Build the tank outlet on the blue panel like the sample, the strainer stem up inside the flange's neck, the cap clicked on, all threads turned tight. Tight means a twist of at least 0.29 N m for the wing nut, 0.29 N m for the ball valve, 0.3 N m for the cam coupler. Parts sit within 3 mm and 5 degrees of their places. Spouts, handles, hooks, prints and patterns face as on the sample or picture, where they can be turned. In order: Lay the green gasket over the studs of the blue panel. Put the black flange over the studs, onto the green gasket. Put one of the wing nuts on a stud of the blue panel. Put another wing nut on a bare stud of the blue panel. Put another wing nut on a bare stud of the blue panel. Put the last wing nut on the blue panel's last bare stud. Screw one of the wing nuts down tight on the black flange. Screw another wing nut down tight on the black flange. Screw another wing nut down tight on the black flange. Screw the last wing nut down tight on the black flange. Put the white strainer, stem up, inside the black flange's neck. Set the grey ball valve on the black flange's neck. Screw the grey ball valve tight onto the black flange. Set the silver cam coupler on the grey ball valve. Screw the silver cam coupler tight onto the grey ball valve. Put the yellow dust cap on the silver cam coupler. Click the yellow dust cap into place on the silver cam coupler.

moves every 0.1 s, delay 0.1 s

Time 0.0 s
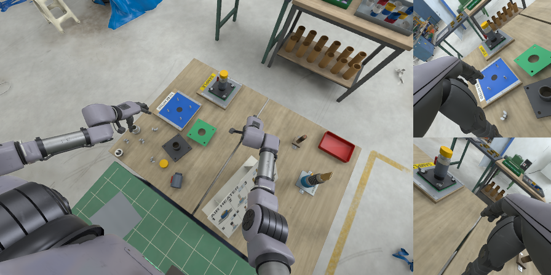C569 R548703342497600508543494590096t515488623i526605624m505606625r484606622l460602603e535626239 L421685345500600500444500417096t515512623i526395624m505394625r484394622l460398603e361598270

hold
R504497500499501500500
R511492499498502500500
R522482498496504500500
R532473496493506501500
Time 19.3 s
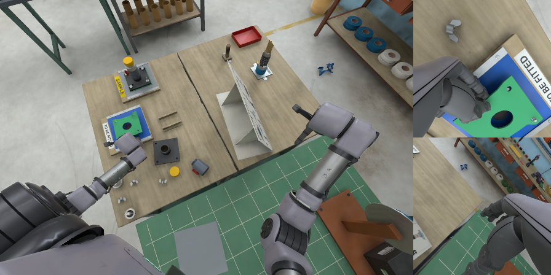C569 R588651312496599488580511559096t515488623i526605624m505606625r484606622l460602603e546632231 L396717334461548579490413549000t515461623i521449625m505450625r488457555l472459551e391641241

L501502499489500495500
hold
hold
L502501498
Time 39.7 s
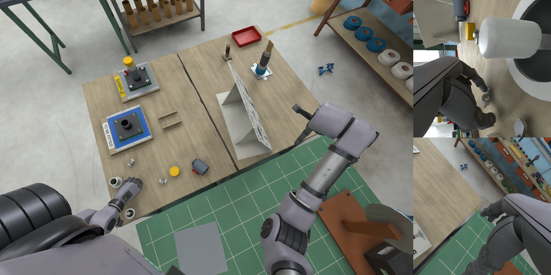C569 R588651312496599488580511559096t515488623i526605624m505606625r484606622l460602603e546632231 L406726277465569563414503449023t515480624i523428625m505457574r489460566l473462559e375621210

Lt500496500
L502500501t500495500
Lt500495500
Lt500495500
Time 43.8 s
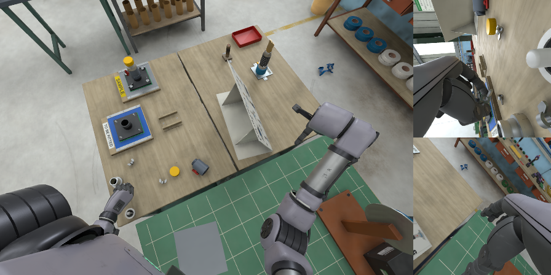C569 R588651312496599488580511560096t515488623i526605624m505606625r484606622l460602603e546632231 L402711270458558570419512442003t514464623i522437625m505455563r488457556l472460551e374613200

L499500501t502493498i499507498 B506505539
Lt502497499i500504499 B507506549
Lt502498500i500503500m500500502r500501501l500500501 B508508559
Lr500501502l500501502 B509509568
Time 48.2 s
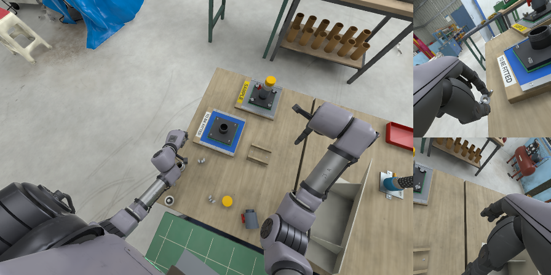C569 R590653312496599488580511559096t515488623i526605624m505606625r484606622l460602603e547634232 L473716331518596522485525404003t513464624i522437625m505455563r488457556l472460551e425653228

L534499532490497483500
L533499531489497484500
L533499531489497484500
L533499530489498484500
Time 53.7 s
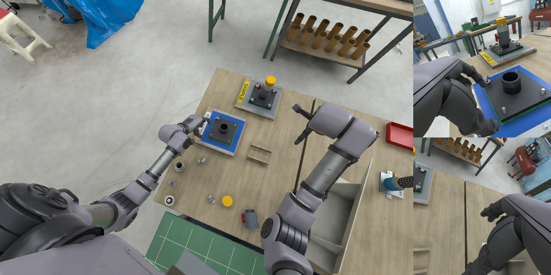C569 R590653312496599488580511559096t515488623i526605624m505606625r484606622l460602603e547634232 L496709340542591503456523413040t515491625i524416626m505456574r489460566l473462559e430654246

L483498472511515508500
L484498473511515508500
L483499472511515508500
L482499471511514508500
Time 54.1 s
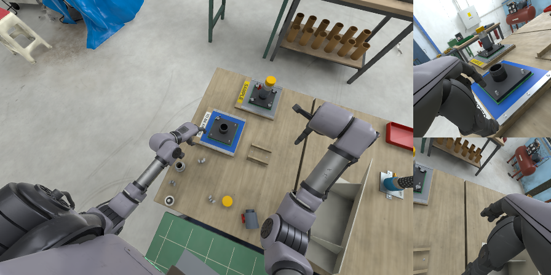C569 R590653312496599488580511559096t515488623i526605624m505606625r484606622l460602603e547634232 L488708329533594510437530429040t515491625i524416626m505456574r489460566l473462559e420653237

L483499472511514508500
L483499472511515508500
L483499472511515508500
L482500472510515508500
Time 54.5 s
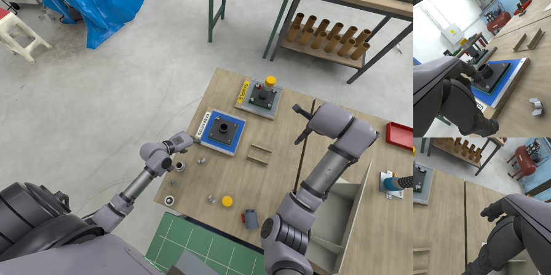C569 R590653312496599488580511559096t515488623i526605624m505606625r484606622l460602603e547634232 L480708317525595520421532448040t515491625i524416626m505456574r489460566l473462559e411650228

L482500471510515508500
L483501472511514507500
L484502471511514507500
L483504471511515508500
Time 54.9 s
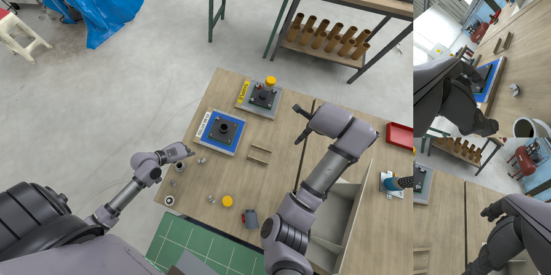C569 R590653312496599488580511559096t515488623i526605624m505606625r484606622l460602603e547634232 L473707306520593530409529471040t515491625i524416626m505456574r489460566l473462559e402644220

L483506471510515508500
L484509472510515508500
L484513471511515508500
L485516472511515508500
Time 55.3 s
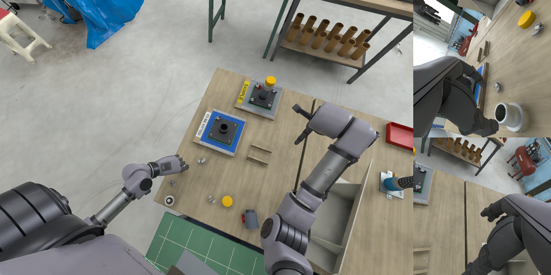C569 R590653312496599488580511559096t515488623i526605624m505606625r484606622l460602603e547634232 L466710294517590540402521495040t515491625i524416626m505456574r489460566l473462559e396638212

L486518472510515508500
L487519472510515508500
L488518475510513507500
L489516479508511506500
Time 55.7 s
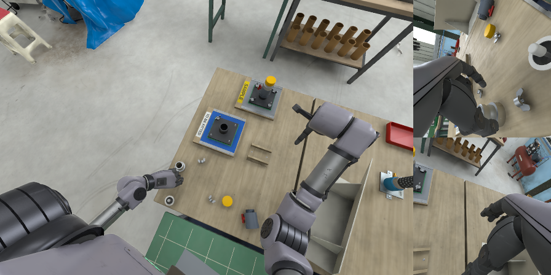C569 R590653312496599488580511559096t515488623i526605624m505606625r484606622l460602603e547634232 L460716283517585550402508518040t515491625i524416626m505456574r489460566l473462559e393634206

L493510487505507504500
L497505494502504502500
hold
L500500500
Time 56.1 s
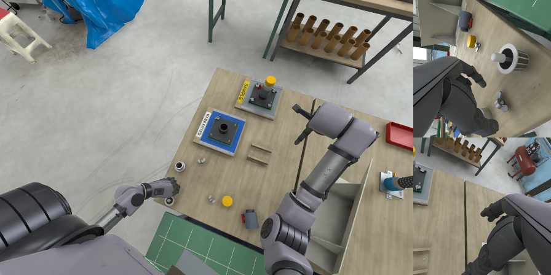C569 R590653312496599488580511559096t515488623i526605624m505606625r484606622l460602603e547634232 L457721277517581556404501529040t515491625i524416626m505456574r489460566l473462559e393632204

hold
L498502501t500499500i500503500
L496506503t500498500i500505500
L494511506
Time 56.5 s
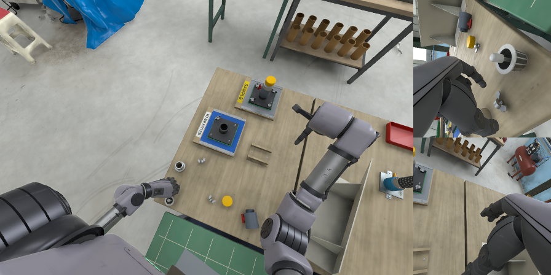C569 R590653312496599488580511559096t515488623i526605624m505606625r484606622l460602603e547634232 L456722277518581555404501529039t515491625i524417626m505456574r489460566l473462559e393632204

L494515506t500498500i500505500
L496514506t500497500i500505500
L499511504i500505500
L501507501t500497500i500505500
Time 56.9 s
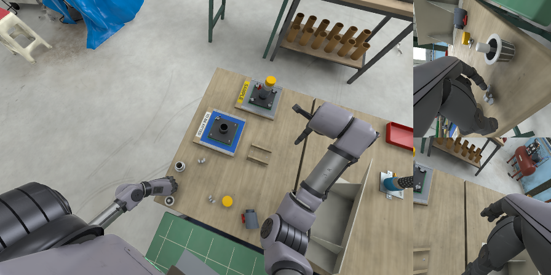C569 R590653312496599488580511559096t515488623i526605624m505606625r484606622l460602603e547634232 L454727280518581555404501529033t515488625i523424626m505456574r489460566l473462559e392634209

L503503500500500499500t500496500i500505500
L502502499t500496500i500499500
L502502499t500496500i500498500
L503501499t500495500
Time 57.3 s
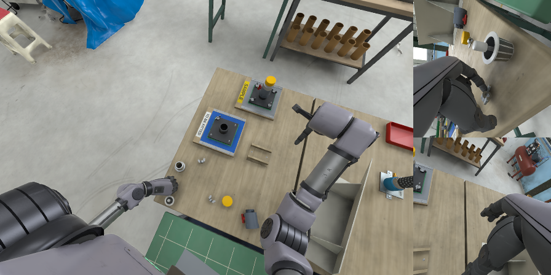C569 R590653312496599488580511559096t515488623i526605624m505606625r484606622l460602603e547634232 L455728280519581555404502529027t515484625i523427625m505456574r489460566l473462559e392635210

L503501498t500495500
L503501498t500495500
L503500499t500495500
Lt500495500
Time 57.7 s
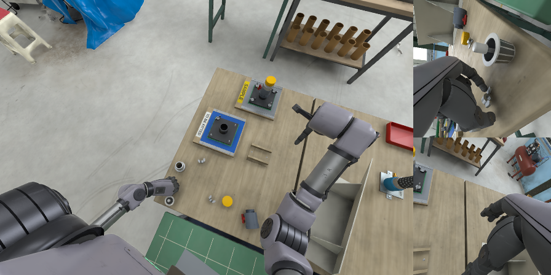C569 R590653312496599488580511559096t515488623i526605624m505606625r484606622l460602603e547634232 L457728279518581555404502529022t515478625i523427625m505456574r489460566l473462559e394636209

Lt499495500
Lt500495500
Lt500495500
Lt500495500
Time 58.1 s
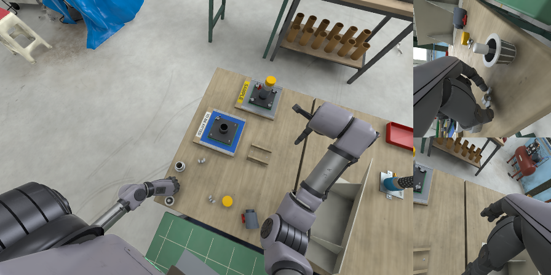C569 R590653312496599488580511559096t515488623i526605624m505606625r484606622l460602603e547634232 L457728279518581555404501530017t515473625i523426625m505456574r489460566l473462559e394636208

Lt500495500
Lt500499499i500502500
Lt501496498i500506499m500500498r500500498l500500499
Lm500500497r500500497l500500497
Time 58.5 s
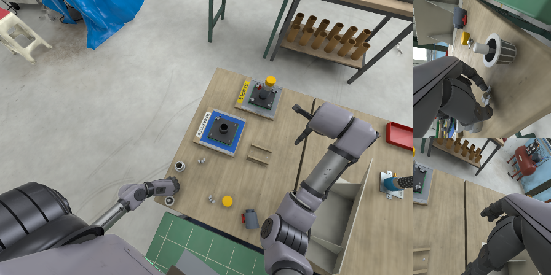C569 R590653312496599488580511559096t515488623i526605624m505606625r484606622l460602603e547634232 L457728279518581555404502529014t515470624i523426626m505456574r489460566l473462559e394636208

L500501499m500500497
Lm500500497r500500497
Lm500500497r500500497l500499498
Li500503500m500500497
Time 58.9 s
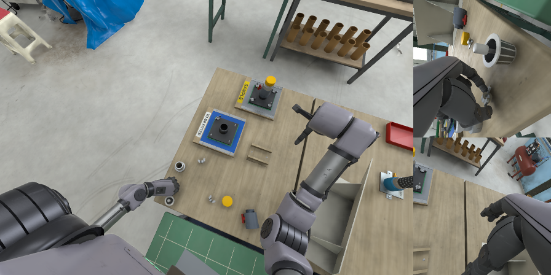C569 R590653312496599488580511559096t515488623i526605624m505606625r484606622l460602603e547634232 L457728279518581555404502529011t515468623i523429625m505456570r489460562l473462556e395636208

Lt501496499i500504499m500500497r500499498l500499498
Lt501494499i500505499m500500497r500499498l500499498
Lt501493499i500506499m500500497r500499497l500499498
Lt501492498i500507499m500500497l500499498
